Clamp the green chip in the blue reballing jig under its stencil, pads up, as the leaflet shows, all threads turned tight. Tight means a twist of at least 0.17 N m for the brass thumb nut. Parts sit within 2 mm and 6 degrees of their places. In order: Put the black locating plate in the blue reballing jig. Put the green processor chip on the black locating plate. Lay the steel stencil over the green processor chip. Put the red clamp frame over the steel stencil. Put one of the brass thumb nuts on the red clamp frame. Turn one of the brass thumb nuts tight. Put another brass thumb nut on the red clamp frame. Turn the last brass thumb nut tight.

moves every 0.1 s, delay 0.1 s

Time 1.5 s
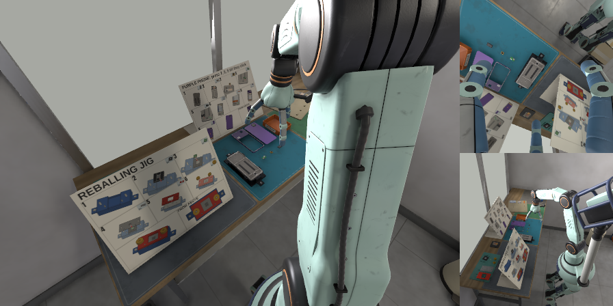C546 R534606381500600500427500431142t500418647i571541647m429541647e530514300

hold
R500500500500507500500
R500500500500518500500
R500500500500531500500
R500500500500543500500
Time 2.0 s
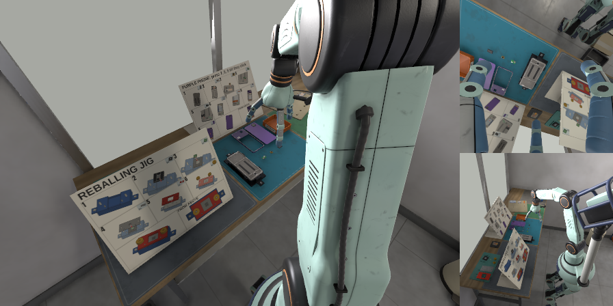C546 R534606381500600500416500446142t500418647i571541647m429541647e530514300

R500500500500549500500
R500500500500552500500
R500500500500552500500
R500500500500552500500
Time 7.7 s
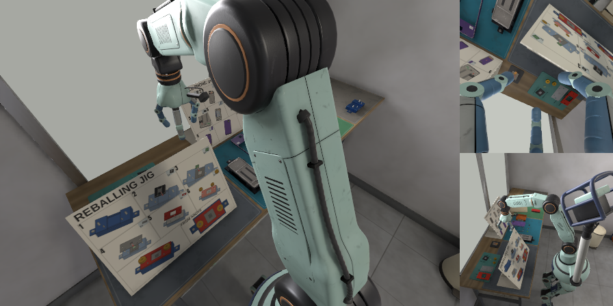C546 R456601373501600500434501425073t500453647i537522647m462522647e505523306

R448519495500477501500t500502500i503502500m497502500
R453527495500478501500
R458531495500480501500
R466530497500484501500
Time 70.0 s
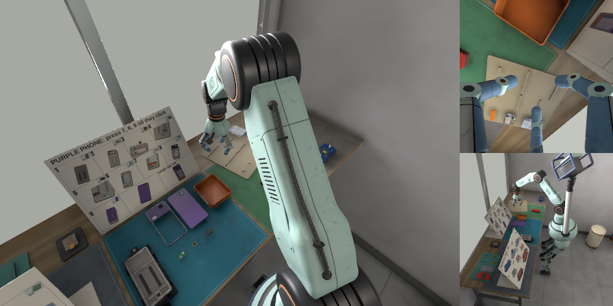C546 R489646396501600500430500572064t500460642i535520642m466520642e511537328

B499522500
B499525500
B499529500
B499531500
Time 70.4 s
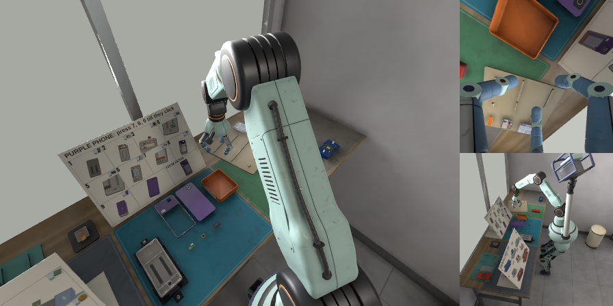C546 R489646396501600500430500572064t500460642i535520642m466520642e512537328

B499533500
B499535500
B499537500
B499537501
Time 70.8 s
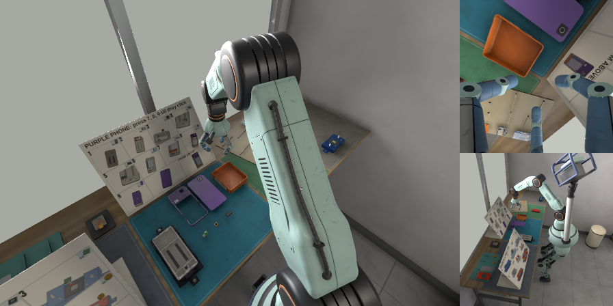C546 R489646396501600500430500572064t500460642i535520642m466520642e512537329

B499537501
B499537500
B499536500
B499535500
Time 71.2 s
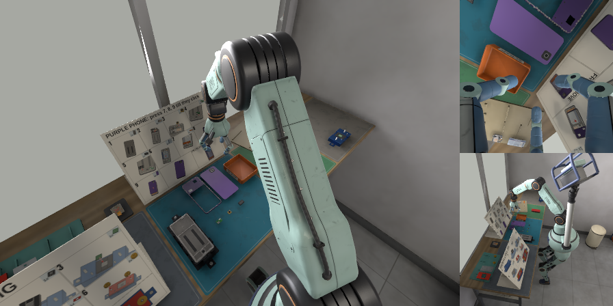C546 R489646396501600500430500572064t500460642i535520642m466520642e513537329

B499532500
B500530500
B500528500
B499524500
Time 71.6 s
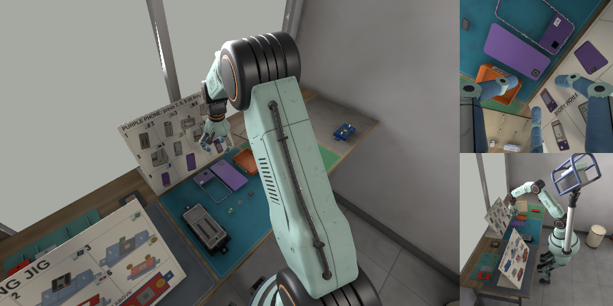C546 R489646396501600500430500572064t500460642i535520642m466520642e512537328

B499520500
B499516500
B500512500
B500507500
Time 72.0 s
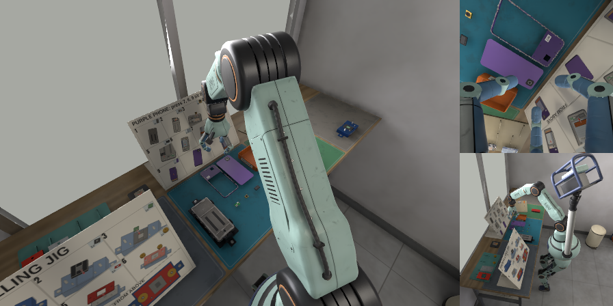C546 R489646397501600501430500572064t500460642i535520642m466520642e512537328

R500500501
hold
hold
hold
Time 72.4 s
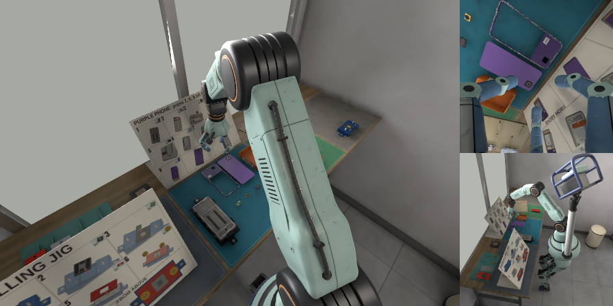C546 R489646396501600500430500572064t500460642i535520642m466520642e511537327

hold
R493500495
R485500488
R472500478499499501500
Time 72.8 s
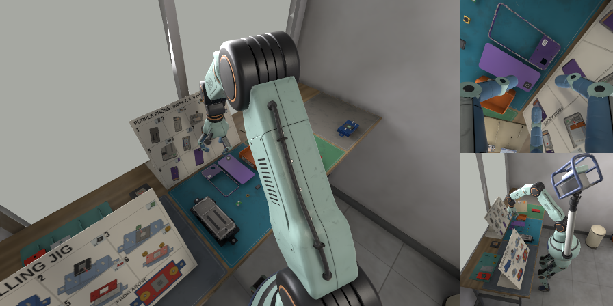C546 R486646395501600500430500572064t500460642i535520642m466520642e510537327

R461500470
R453500463499499501500
R449500460498498501500
R447500459498498502500
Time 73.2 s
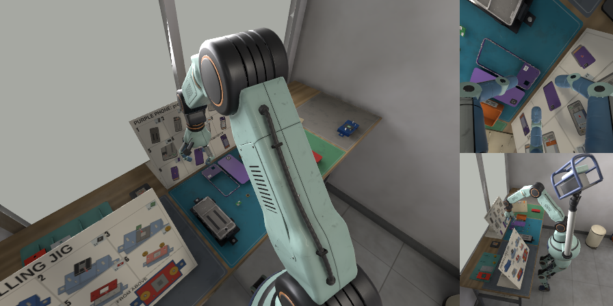C546 R469646381500600499429500570064t500460642i535520642m466520642e504534321

R447500459
R448500459498498502500
R446501458
R446503459498498502500
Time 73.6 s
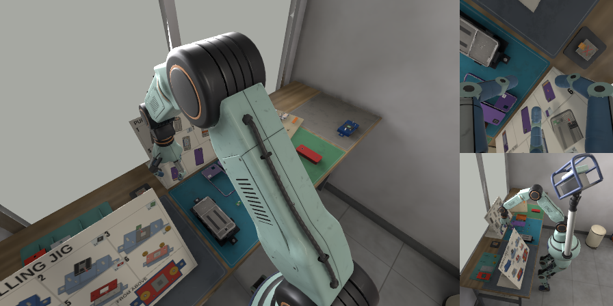C546 R446646363498600497427500568064t500460642i535520642m466520642e495533314

R447506459
R448509460498499502500
R448511459498499502500
R448511460498500502500
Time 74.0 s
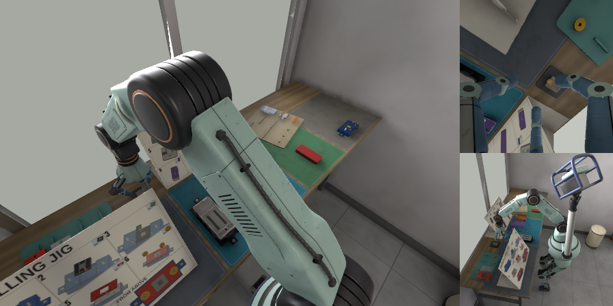C546 R423649345496600495426501567064t500460642i535520642m466520642e485537308

R447512459
R447512459499500502500
R448512460498501502500
R448512460498502502500
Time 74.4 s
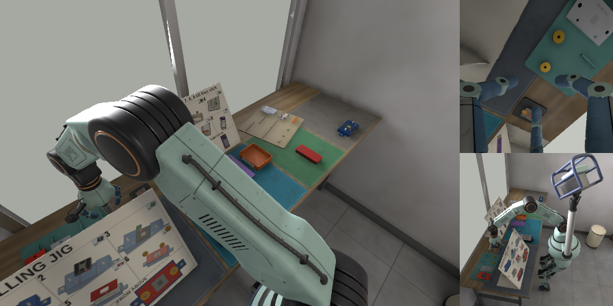C546 R400654327495600493426501567064t500460642i535520642m466520642e472546302

R449512460498502502500
R452511462498502502500
R457510467499502502500
R468508476499502502500
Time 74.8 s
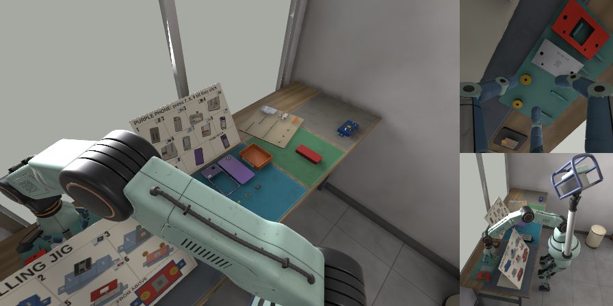C546 R376660308493599491428502570064t500460642i535520642m466520642e457563293

R481505486
R491502494
hold
hold
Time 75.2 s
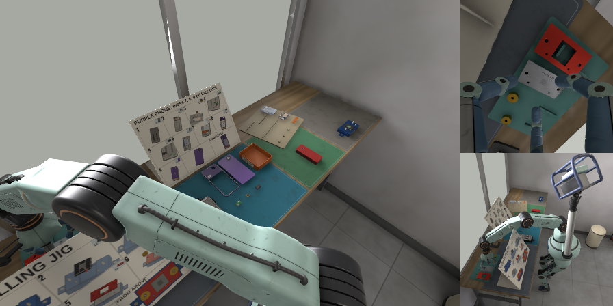C546 R371661304492599490429502570064t500460642i535520642m466520642e454568291

hold
R500505500
R500511500
R499518500500501500500
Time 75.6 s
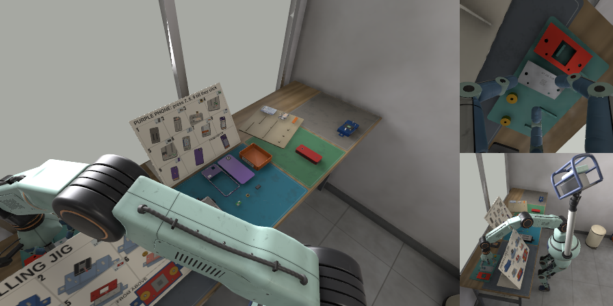C546 R371663304492599490429501570064t500460642i535520642m466520642e454569291

R499522500
R499521500
R499517499
R499510499
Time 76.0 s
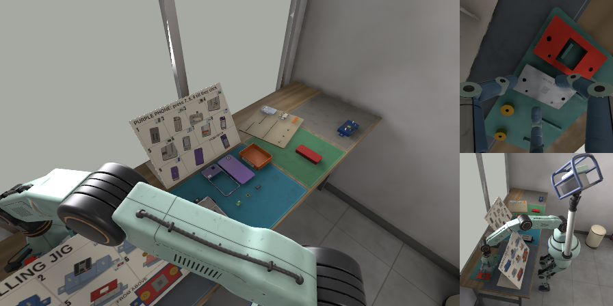C546 R370671304492599490430502571064t500460642i535520642m466520642e452574291

R499506499
hold
hold
hold
R500502500t500504496i496497494m504498494
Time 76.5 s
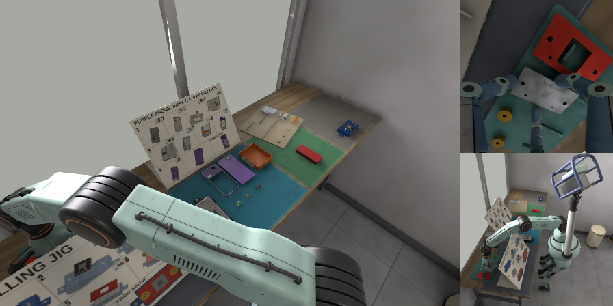C546 R370673304492599490430501571064t500460642i535520642m465520642e452576291

R500503500t500506494
R500503500i496498494m504498494
R500503500i498499497m499500501
Ri499500500m500499500
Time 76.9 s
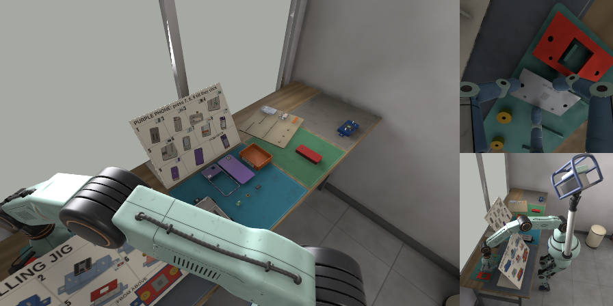C546 R370674304492599490430501571053t500466636i530517636m470518636e452576291

Rt500500503i496498499m505497498
R500500500t500501503i494497498m507496496
R500498500t500502501i494496497
R500496500501500500500t500504498i495497497m505498497
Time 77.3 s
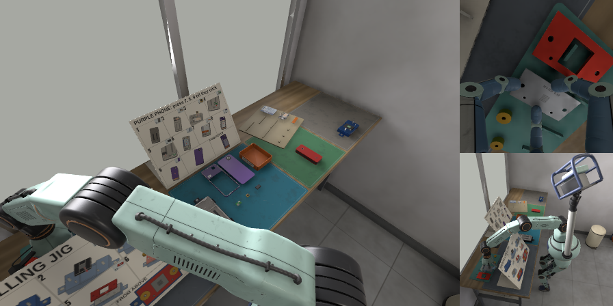C546 R370674304492599490430501571048t500466638i527516635m474515634e452576291

R500493500502500499500t500506495i496497497m503498498
R500489500503500498500t500504496i498499499m501499500
R500485499505500497500t500501497i497498498m503498499
R499483499506500496500t500495501i506504503m493504503
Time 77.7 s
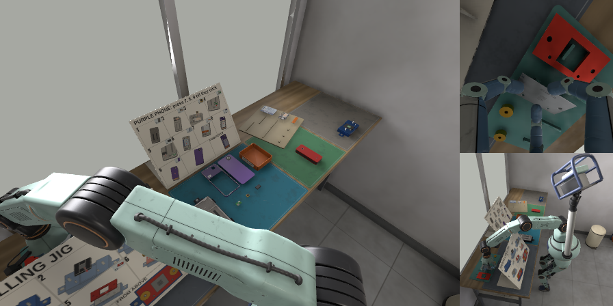C546 R370671304494600493430500571038t500471634i523513632m477513632e452575290

R499484498507500495500
R500492499
hold
hold
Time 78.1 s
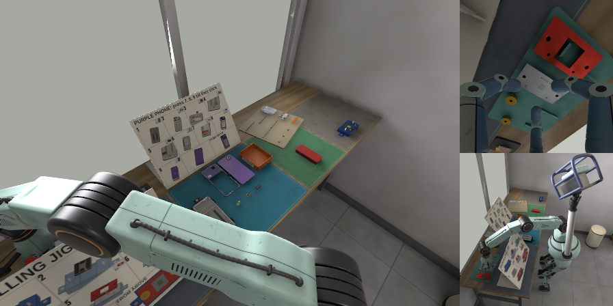C546 R370665304499600501430499571051t500466635i528517635m471517635e451574287

R501499501499501501500t500499501i502501502m498501502
R503498501498502503500t500497504i504502505m496502505
R505498502497504505500i504502504
R506497503496505506500
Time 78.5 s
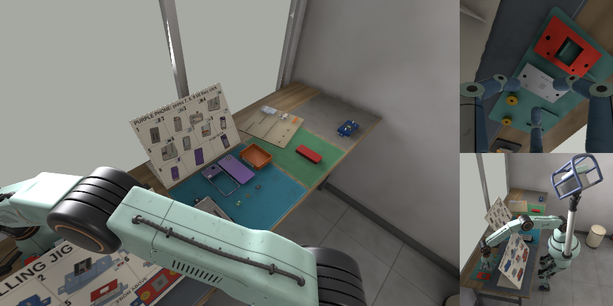C546 R371665304496600499431498573057t500465637i531519638m468518638e452572288

R505497503496504505500
R503498502497503503500
R502499501499502502500
Rt500499500
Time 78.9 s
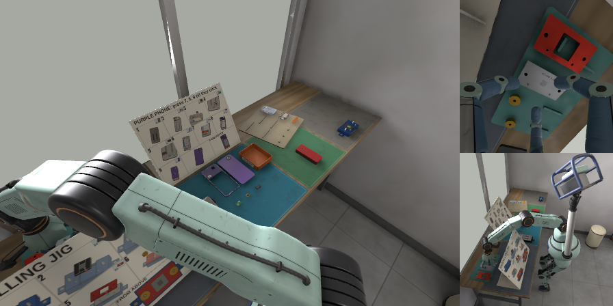C546 R372664305489599495436497577059t500463639i533519639m467519640e455565290

hold
hold
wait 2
R499500500
hold
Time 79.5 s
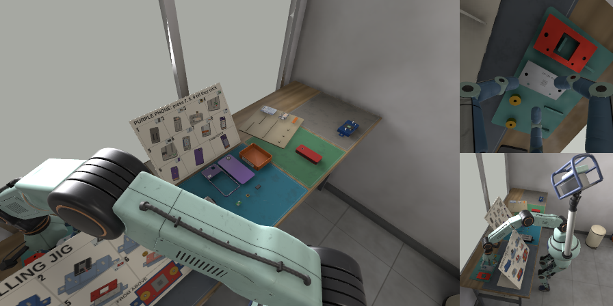C546 R373664305489599495436497577060t500463639i533519639m467519640e456564290

hold
hold
R499504499
R499509499499500501500
R499515499
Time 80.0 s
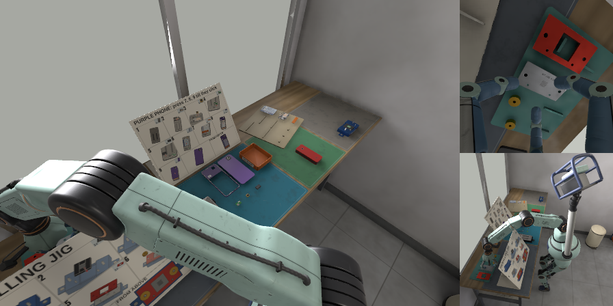C546 R372666304488599494436497577060t500463639i533519639m467519640e455566290

R499518500499499501500
R498517499
R499514499
R499509499
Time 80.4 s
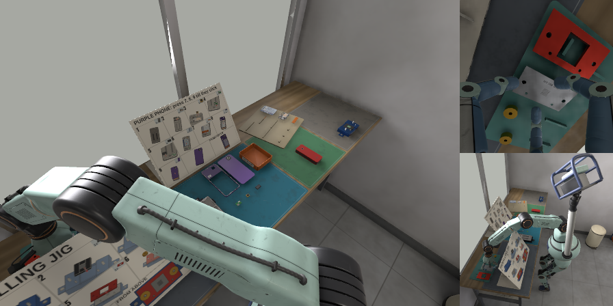C546 R372673304488599493435497576060t500463639i533519639m467519640e454570291

R499505500
hold
hold
R500503499t500502498i497498495m504498495
R500504499t500504497i499499500m501500500
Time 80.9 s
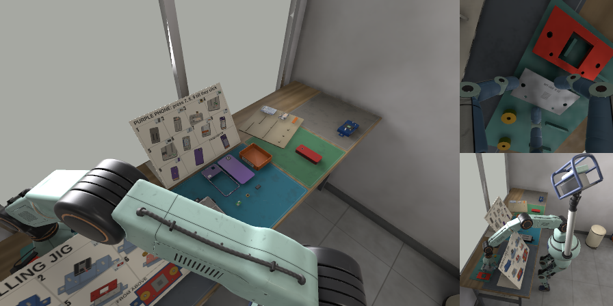C546 R371674304488599493435497576060t500462639i533519639m467519640e453571291

R500504499t500504499i495497499m506497499
R500503500t500503500i495497501
Rt500504500i494496499m506497499
Rt500504499i493496498
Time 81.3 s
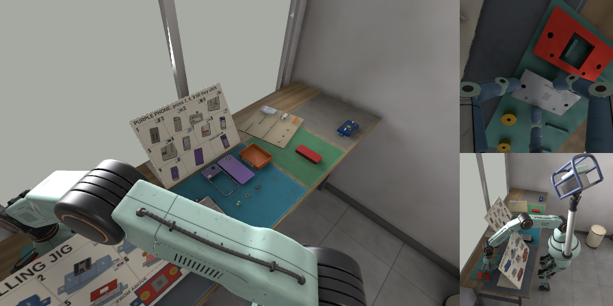C546 R371674304487599493435497576054t500465638i531518638m470517638e453571291

Rt500505498i493496497m505497498
R500504501t500506498i493496497m504498498
Rt500505497i492495496m504498497
Rt500507496i491494494m505497495
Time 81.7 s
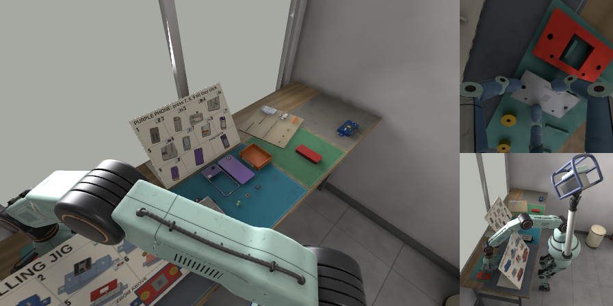C546 R371675304487599493435497576046t500467637i528517637m476514636e453571291

Rt500507494i492495493m503498495
R500502501m501499496
R500501500t500503498i498499498m500500499
Rt500504500i498498500m501500501
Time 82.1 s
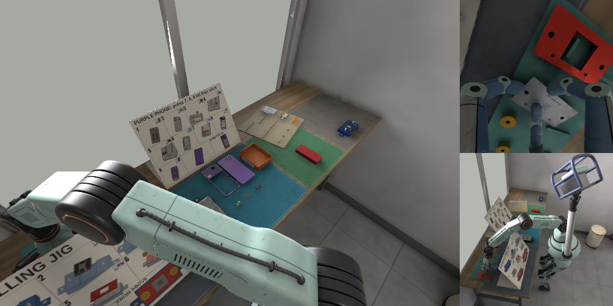C546 R371676304488599493435497576035t500472632i522513631m480511630e453572291

Rm500500501
R499500500i499498500
Rt500501500m499501501
Ri500499500
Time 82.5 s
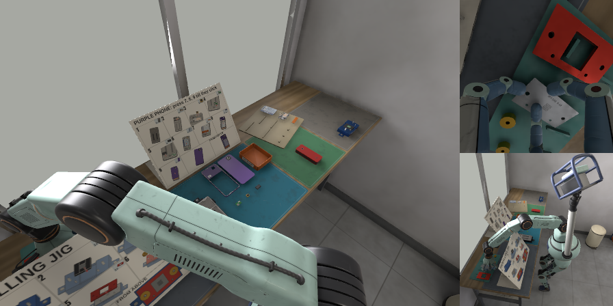C546 R371676304488599493435497576033t500474633i522513632m480512631e453572291

hold
R500499500m499501501
R500498500
R501496501m498501501
R501496501
R501497500
